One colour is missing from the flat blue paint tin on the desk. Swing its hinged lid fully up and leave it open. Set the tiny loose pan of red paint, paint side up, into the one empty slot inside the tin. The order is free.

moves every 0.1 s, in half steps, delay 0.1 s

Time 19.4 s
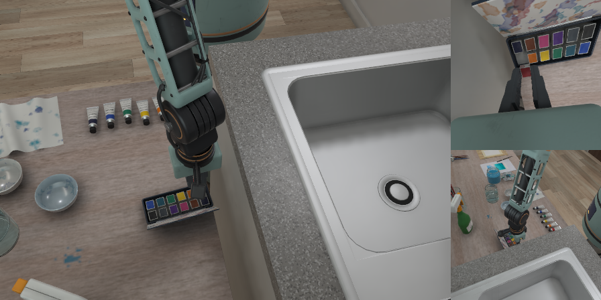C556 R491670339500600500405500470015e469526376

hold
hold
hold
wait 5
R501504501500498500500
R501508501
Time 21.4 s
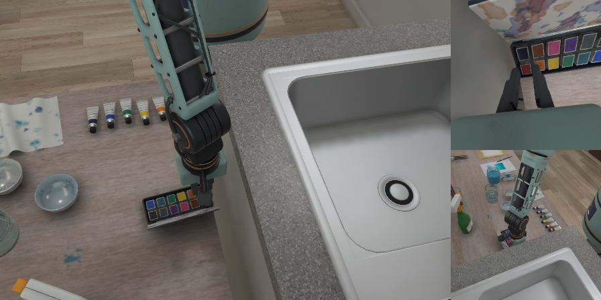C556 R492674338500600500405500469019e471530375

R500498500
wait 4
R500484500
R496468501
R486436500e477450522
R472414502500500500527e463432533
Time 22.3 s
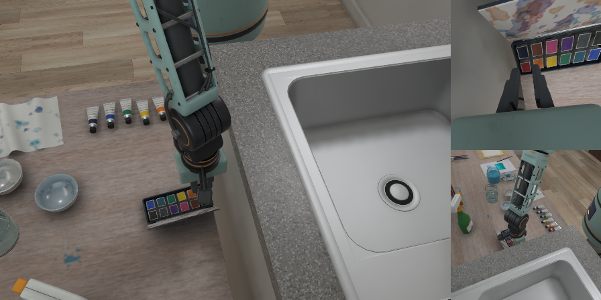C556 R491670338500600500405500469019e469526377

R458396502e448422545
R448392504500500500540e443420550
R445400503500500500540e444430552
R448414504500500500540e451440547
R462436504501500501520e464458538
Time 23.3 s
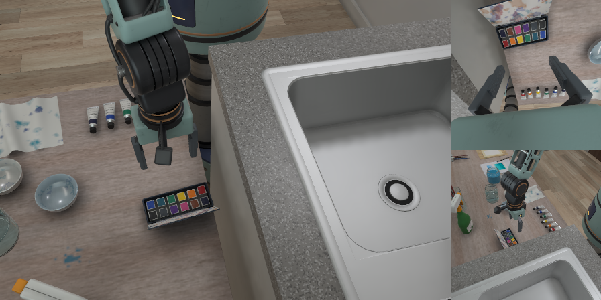C556 R477642339500600500405500470080e455506390

hold
hold
hold
hold
hold
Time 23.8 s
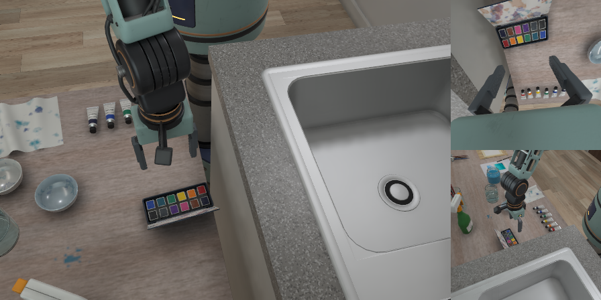C556 R477642339500600500405500470080e455506390

hold
hold
hold
hold
hold
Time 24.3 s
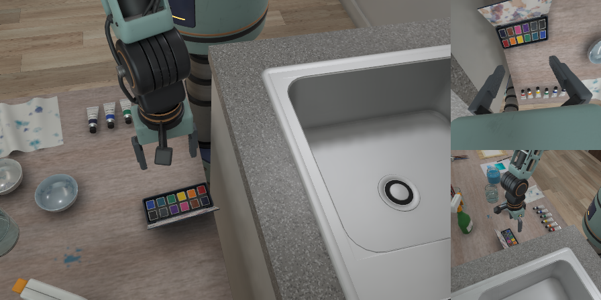C556 R477642339500600500405500470080e455506390

done
